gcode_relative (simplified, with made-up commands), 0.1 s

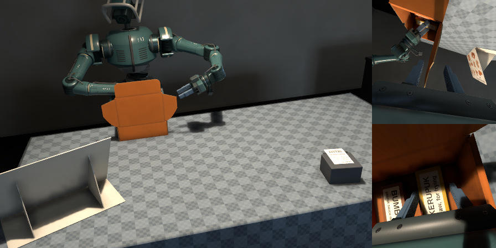R 487 -54 30, 51 -1 -86, -4 -100 0, 69. L 564 202 222, -4 -92 -40, 100 -1 -8, 46. Base. Camera 2188 -44 853, -89 14 -44, 19 98 -6

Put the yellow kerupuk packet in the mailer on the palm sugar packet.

T1 G91 G1 X-1.4 Y0.4 Z13.8 A0.0 B0.0 C0.0 S70.5
